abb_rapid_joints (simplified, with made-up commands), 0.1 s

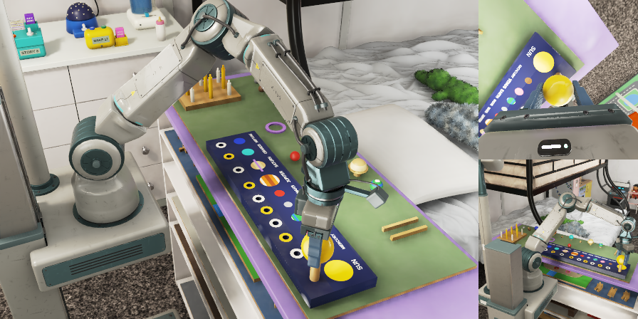R joints 14 45 -67 92 43 73 137, 355 -443 112, 0 0 -100, -71 -71 0, 56. Torso joints 543. Base. Camera -50 -999 754, 34 76 -56, 91 -42 -1
MoveAbsJ [14.3,44.6,-66.9,91.5,42.6,73.1,136.5], v10, fine, tool0;
g_MoveTo 55.8;
Set_torso [542.6];
Set_base [0.0,0.0,0.0];

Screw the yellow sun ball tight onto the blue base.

MoveAbsJ [14.7,45.1,-66.8,91.3,43.0,73.3,137.6], v20, fine, tool0;
g_MoveTo 52.3;
